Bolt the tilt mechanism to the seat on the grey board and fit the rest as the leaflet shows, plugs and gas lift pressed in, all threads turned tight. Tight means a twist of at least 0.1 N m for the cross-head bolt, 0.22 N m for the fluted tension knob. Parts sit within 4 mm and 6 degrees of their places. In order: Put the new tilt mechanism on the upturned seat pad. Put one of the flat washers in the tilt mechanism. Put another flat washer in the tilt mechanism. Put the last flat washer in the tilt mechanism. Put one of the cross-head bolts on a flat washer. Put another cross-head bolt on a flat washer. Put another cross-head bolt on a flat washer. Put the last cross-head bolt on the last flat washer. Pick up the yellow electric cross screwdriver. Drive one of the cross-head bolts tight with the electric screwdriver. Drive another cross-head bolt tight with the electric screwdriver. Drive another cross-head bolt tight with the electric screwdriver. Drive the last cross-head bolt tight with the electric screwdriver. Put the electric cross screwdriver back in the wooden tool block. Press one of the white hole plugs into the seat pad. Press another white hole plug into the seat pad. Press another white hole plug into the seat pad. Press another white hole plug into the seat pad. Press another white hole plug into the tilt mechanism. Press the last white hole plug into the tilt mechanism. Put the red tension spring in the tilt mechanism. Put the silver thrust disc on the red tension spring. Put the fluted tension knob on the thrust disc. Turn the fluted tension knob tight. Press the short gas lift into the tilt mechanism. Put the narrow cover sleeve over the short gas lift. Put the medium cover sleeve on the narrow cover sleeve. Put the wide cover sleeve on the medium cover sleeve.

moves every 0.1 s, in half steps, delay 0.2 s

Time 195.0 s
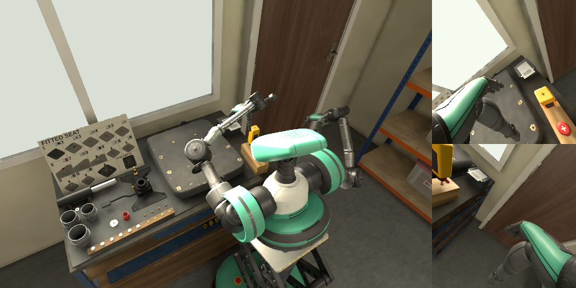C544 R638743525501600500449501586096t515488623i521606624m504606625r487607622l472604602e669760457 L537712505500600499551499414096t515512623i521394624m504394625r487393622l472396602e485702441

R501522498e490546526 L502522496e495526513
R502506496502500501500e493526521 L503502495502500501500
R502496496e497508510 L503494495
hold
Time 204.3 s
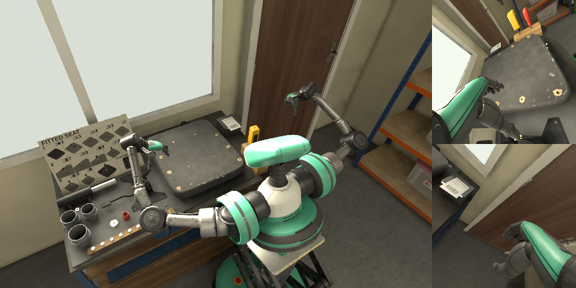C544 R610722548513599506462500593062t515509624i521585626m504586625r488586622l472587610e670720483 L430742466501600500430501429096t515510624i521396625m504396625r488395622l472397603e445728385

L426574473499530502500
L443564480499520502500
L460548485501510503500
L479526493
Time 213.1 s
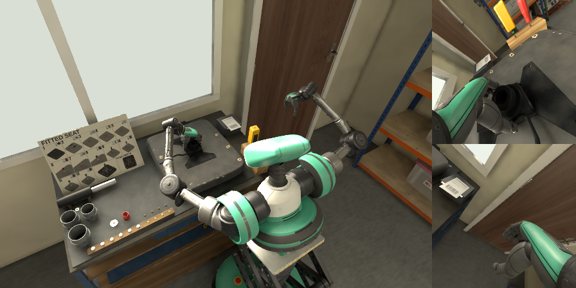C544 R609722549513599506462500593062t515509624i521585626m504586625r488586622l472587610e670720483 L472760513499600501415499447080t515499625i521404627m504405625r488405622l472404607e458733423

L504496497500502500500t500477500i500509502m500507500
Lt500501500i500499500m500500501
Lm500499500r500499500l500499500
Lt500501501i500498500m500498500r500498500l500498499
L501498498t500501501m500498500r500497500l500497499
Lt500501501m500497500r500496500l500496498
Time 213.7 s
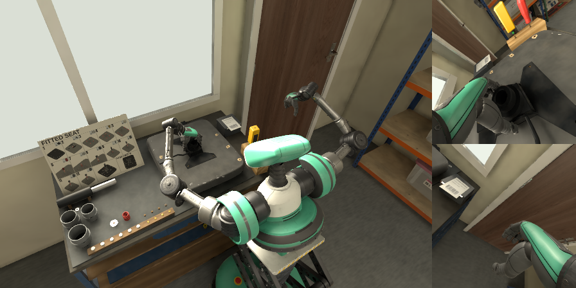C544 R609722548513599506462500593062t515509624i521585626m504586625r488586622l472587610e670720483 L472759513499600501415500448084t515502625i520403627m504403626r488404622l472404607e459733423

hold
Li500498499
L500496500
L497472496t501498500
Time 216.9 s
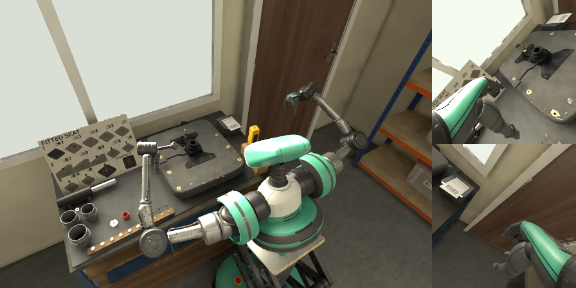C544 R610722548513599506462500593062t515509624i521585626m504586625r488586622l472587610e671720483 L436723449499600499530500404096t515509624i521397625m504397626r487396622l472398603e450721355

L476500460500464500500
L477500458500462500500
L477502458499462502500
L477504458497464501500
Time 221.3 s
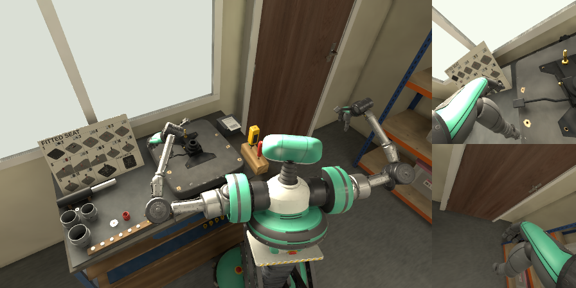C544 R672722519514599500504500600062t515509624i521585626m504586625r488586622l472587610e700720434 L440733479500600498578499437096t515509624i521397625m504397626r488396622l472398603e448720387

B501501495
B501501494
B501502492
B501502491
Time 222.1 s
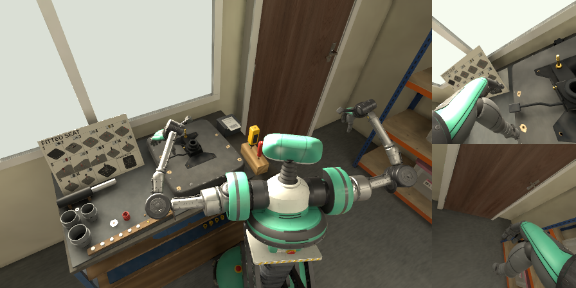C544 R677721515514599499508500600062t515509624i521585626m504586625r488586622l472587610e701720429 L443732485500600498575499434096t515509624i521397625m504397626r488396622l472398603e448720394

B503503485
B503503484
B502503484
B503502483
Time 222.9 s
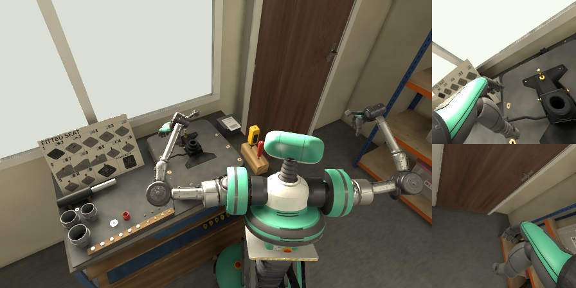C544 R686722508514599498518500598062t515509624i521585626m504586625r488586622l472587610e703720419 L451732500499600498569499427096t515509624i521397625m504397626r488396622l472398603e447720409

B503503482
B503503483
B503503483
B502503484
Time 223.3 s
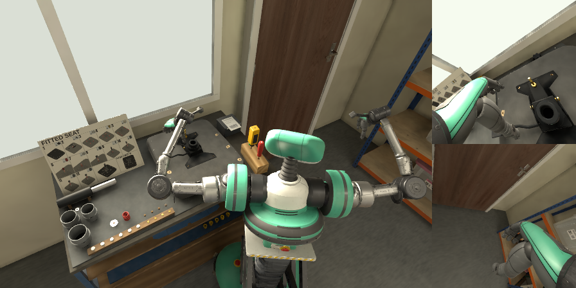C544 R692722502514599497524500597062t515509624i521585626m504586625r488586622l472587610e703720414 L457733508499600498564499423096t515509624i521397625m504397626r488396622l472398603e447720417

B502503484
B503502485
B503502486
B502502487
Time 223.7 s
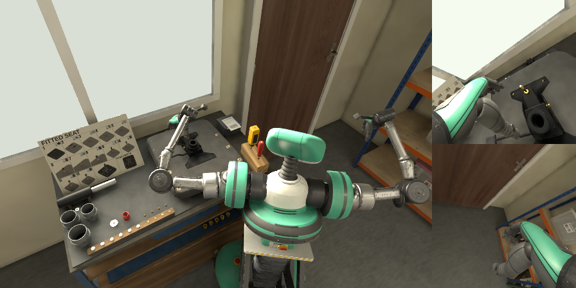C544 R695722498514599496528500596062t515509624i521585626m504586625r488586622l472587610e703720409 L461733514499600498561499421096t515509624i521397625m504397626r488396622l472398603e447720424

B502502488
B502502489
B501502490
B501501492
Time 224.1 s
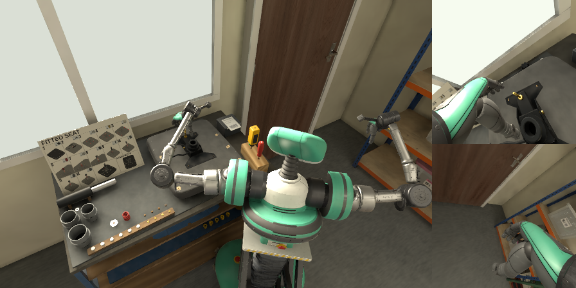C544 R699722494514599496532500595062t515509624i521585626m504586625r488586622l472587610e702720405 L465732520499600499558499418096t515509624i521397625m504397626r488396622l472398603e447720430

B501501494
B501501495
B501501496
B501500497
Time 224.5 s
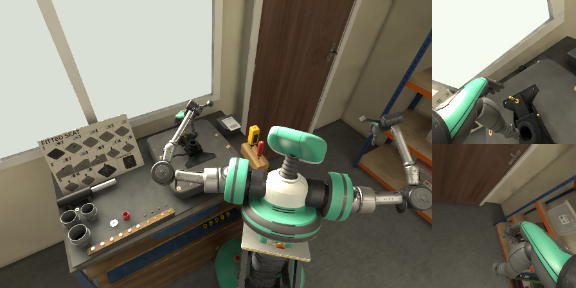C544 R701722492513599496534500594062t515509624i521585626m504586625r488586622l472587610e702720402 L468732522499600499556499417096t515509624i521397625m504397626r488396622l472398603e448720433

hold
hold
hold
hold
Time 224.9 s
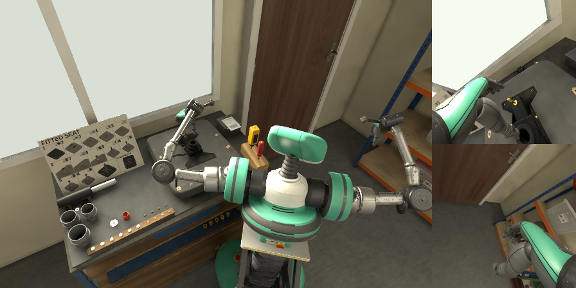C544 R701722491513599495534500594062t515509624i521585626m504586625r488586622l472587610e702720402 L468732524499600499555499417096t515509624i521397625m504397626r488396622l472398603e448720434

hold
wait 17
Li499499500m500510499r500503500
Lt500501500i497498499m500532491r500523498l501512505
Lt500502500i495498499m501552470r501556479l504541503
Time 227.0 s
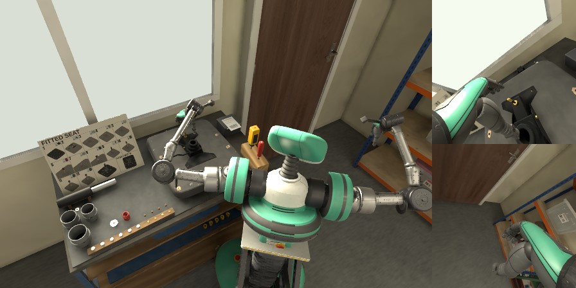C544 R701722491514599495534500594062t515509624i521585626m504586625r488586622l472587610e702720402 L468733524499600499555499417095t515509624i521397625m504402625r488398622l472398603e448720434

Lt500502499i495497498m502547457r502558454l507561480
Lm502527463r502537449l506549455
Lm501508480r502510465l503522457
Lt500501500m500502493
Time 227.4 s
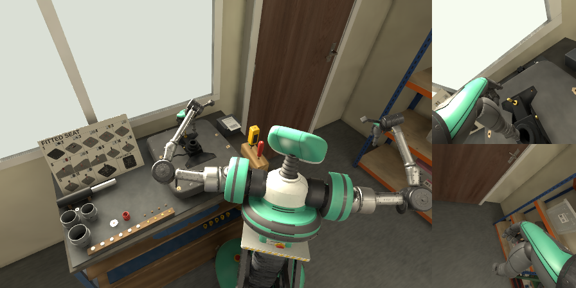C544 R701722491514599495534500594062t515509624i521585626m504586625r488586622l472587610e702720402 L468733524499600499555499417070t515511623i515397625m506455585r489460580l478459586e448720434

Li500496499m500500494l500499492
Lm500500496r500500499l500499497
Ll500499497
L497496505500494500500t500490501i500508501
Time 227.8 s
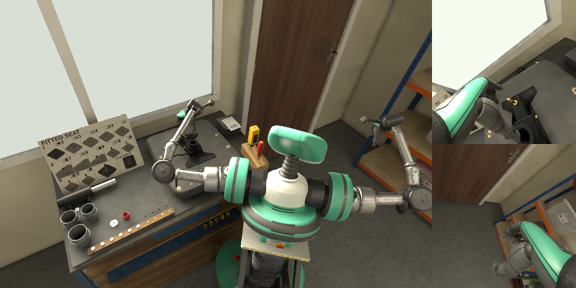C544 R701722491514599495534500594062t515509624i521585626m504586625r488586622l472587610e702720402 L468733524499600499555499417072t515512623i515395624m506456575r490460567l478461561e448720434

L490490518500486500500t500484501i500511501l501500499
L486488529500478500500t500485499i500512501
L483490534500470500500t500489494i500512494
L483492536500466500500t500489487i500513486
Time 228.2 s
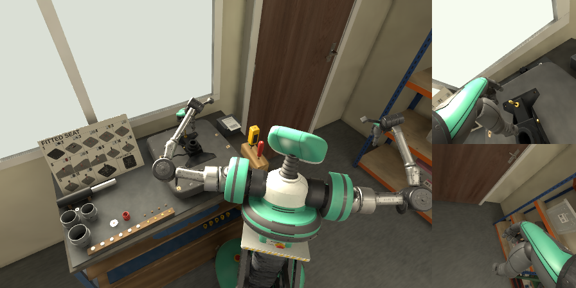C544 R701722491514599495534500594062t515509624i521585626m504586625r488586622l472587610e702720402 L466731528500600498565499424050t515496623i515407625m506456575r490460566l479461560e449720439

L483496536502464501500t501489484i501512483
L481498535502464501500t501490488i501510488
L481500535499464502500t501489493i501510495
L483502534500466500500t501490498i501510499e519504554
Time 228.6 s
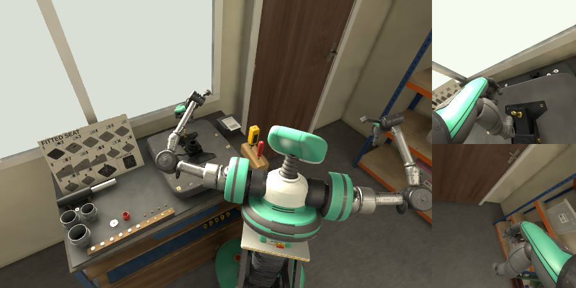C544 R701722491514599495534500594062t515509624i521585626m504586625r488586622l472587610e702720402 L463730535500600499581499442030t516484609i516422609m506456575r490460566l479461560e451722452

Re501500498 L488504530500472500500t500496499i501505500e515488535
Re500502500 L488502526500474500500i501504500e513474523
Re499504502 L486502526502472501500e514470524
Re499504502 L484504533501468503500t500500501e519468528
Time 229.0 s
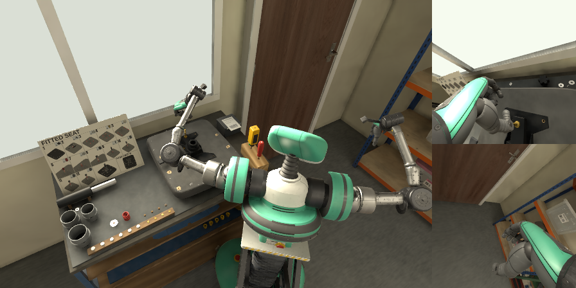C544 R701722491514599495534500594062t515509624i521585626m504586625r488586622l472587610e702720402 L459730542501600498592499462018t517477606i517431608m506456575r490460566l479461560e455720461

L483506536499466502500t501497500i500501500e526468535
L483506536500464500500e530470537
L482508533500464500500t500496498i500505498m500500499r500500499l500500499e532474541
L482510533502466501500t500498500i500501500m501500500l500501500e534476542
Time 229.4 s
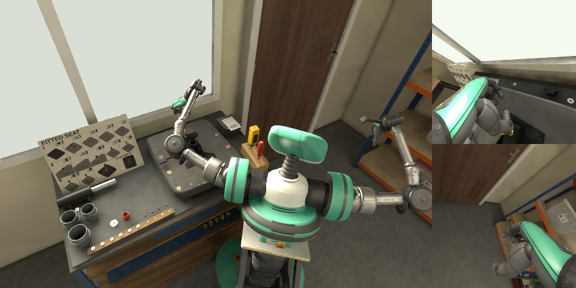C544 R701721491514599495534500594062t515509624i521585626m504586625r488586622l472587610e702720402 L456731549501600498599499486015t517475606i518433608m506456575r490460566l479461560e460713468

Re498498499 L484510533502472501500t500497499i500503499m500500499l500500499
L485510531502478501500t500500501i500498501m500500501l500500501
L489508519499486502500
L493506508t500501501r500500501
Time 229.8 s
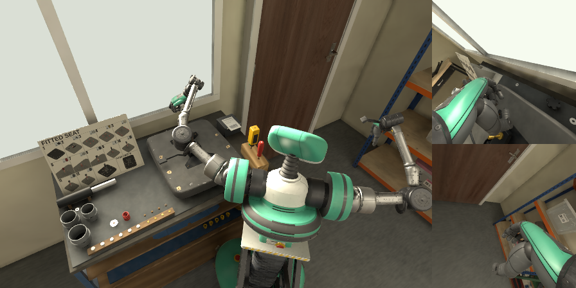C544 R701721491514599495534500594062t515509624i521585626m504586625r488586622l472587610e702720402 L452733556501600499600499508011t517472606i518435607m506456574r490460566l479461559e467708477

hold
hold
L498496499
L485484499500502500500
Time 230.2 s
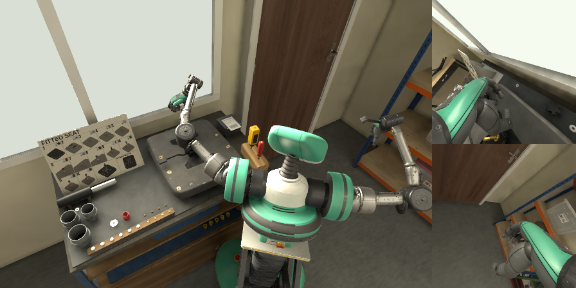C544 R701722491514599495534500594062t515509624i521585626m504586625r488586622l472587610e702720402 L451734557500600498599500511013t517473606i518434608m506456575r490460566l479461560e469708478

L465476497500506500500
L438490496499510502500
L419514494496514503500
L414538494496516503500
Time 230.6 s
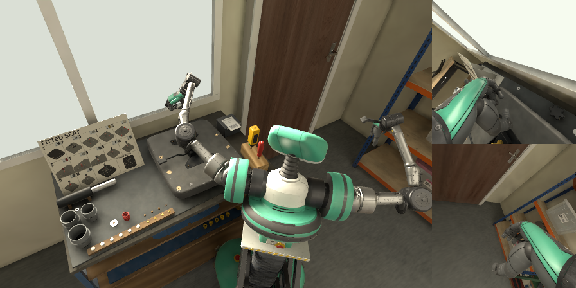C544 R701722491514599495534500594062t515509624i521585626m504586625r488586622l472587610e702720402 L444731557500600498600501506013t517473607i518433608m506456575r490460566l479461560e468708477

L421554495496518503500
L429564496496518503500
L437572495496518503500
L445580497498518504500
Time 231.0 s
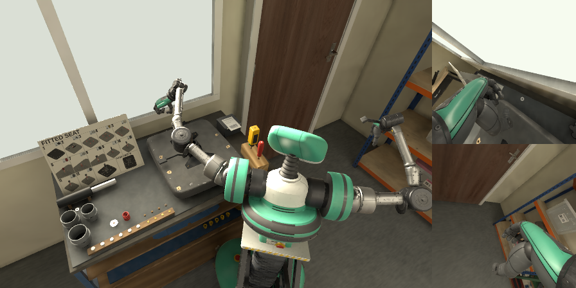C544 R701722491514599495534500594062t515509624i521585626m504586625r488586622l472587610e702720402 L427742556498600495600502493013t517473607i518433608m506456575r490460566l479461560e464713473

L454584497498516504500
L461584497496516503500e486518483
L467582498497516501500
L476568498499512502500
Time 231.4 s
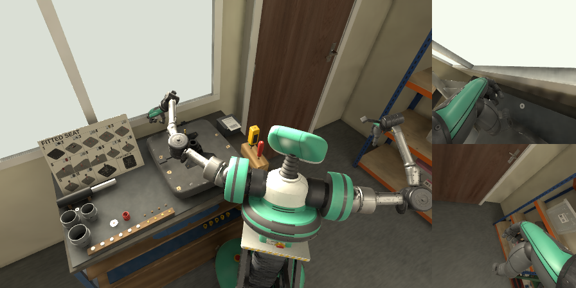C544 R701722491514599495534500594062t515509624i521585626m504586625r488586622l472587610e702721402 L416760555495600492598503481013t517473607i518433608m506456575r490460566l479461560e460718470

L485550499
L494524499500502500500
L498506499
hold
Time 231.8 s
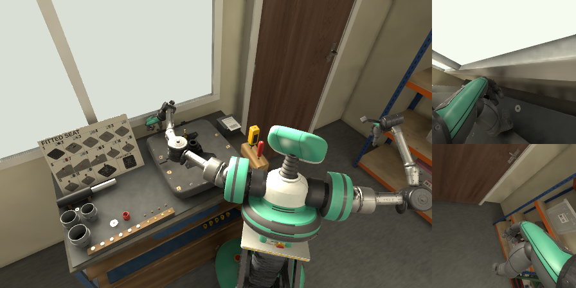C544 R701721491514599495534500594062t515509624i521585626m504586625r488586622l472587610e702721402 L412771555494599491597503475013t517473607i518433608m506456575r490460566l479461560e459721469

hold
L502516501
L502534501
L502544501
L500542500
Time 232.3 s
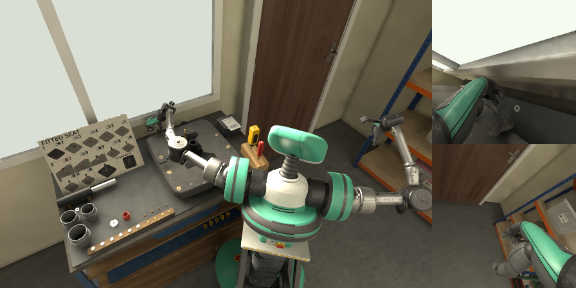C544 R701722491514599495534500594062t515509624i521585626m504586625r488586622l472587610e702721402 L413774555494599492597503475013t517473607i518433608m506456575r490460566l479461560e460722469

L500532500
L501522498
L500510500
hold
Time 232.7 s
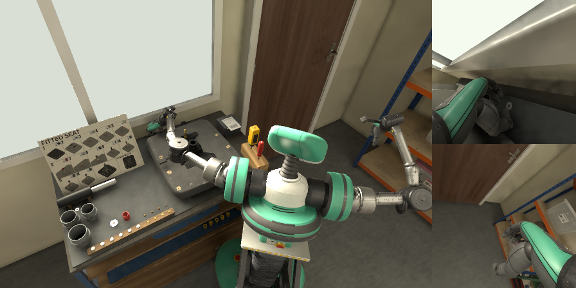C544 R701722491514599495534500594062t515509624i521585626m504586625r488586622l472587610e702721402 L413782555494599491597503475013t517473607i518433608m506456575r490460566l479461560e460724470

hold
L501500498
hold
hold
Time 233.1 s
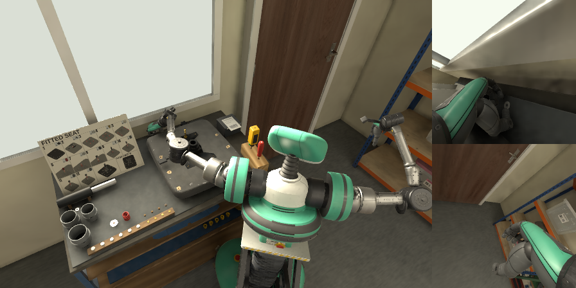C544 R701722491514599495534500594062t515509624i521585626m504586625r488586622l472587610e702721402 L413783555494599491597503475013t517473607i518433608m506456575r490460566l479461560e460724470

hold
L500502500
L500506500
L500508500
L500508500
L500508500
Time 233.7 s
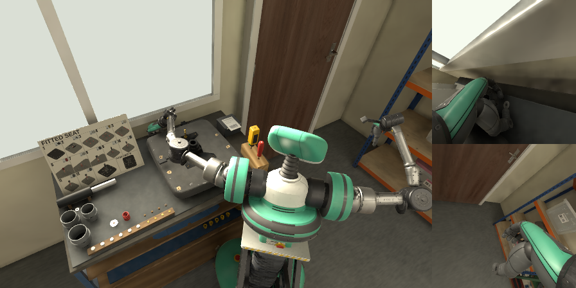C544 R701722491514599495534500594062t515509624i521585626m504586625r488586622l472587610e702721402 L413784555494599491597503475013t517473607i518433608m506456575r490460566l479461560e460724470

L500508500
L500498500
hold
hold
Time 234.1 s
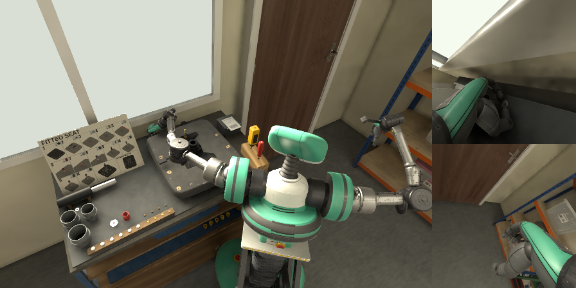C544 R701722491514599495534500594062t515509624i521585626m504586625r488586622l472587610e702721402 L413785555495599492597503475013t517473606i518433608m506456575r490460566l479461560e460725470

hold
hold
hold
Lt500495500i500504500
Li500505500
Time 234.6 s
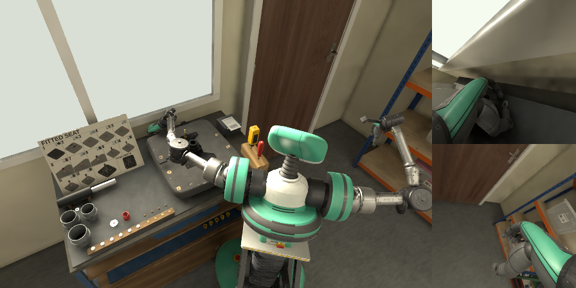C544 R701722491514599495534500594062t515509624i521585626m504586625r488586622l472587610e702721402 L413784555494599491597503475013t517473606i518433608m506456575r490460566l479461560e460724470

Li500505500
Li500505500
Lt500499500i500505500
Lt500499500i500505500
